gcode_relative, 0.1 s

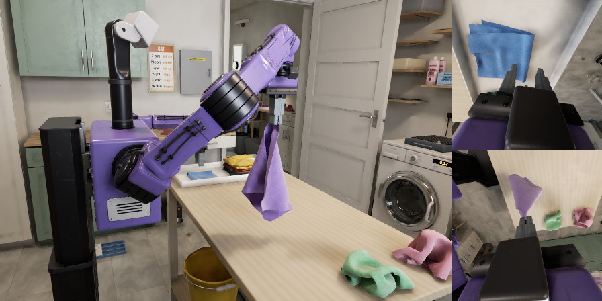R 451 -201 1230, -1 1 -100, 100 3 -1, 2. L 442 496 909, 0 0 -100, -4 100 0, 41. Base. Camera -8 -959 1357, 37 90 -24, 93 -37 2

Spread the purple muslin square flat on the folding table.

T1 G91 G1 X0.0 Y0.9 Z0.0 A0.0 B0.0 C-2.5 S0.0
T2 G91 G1 X-0.1 Y-1.9 Z5.1 A-0.5 B0.0 C1.5 S41.0
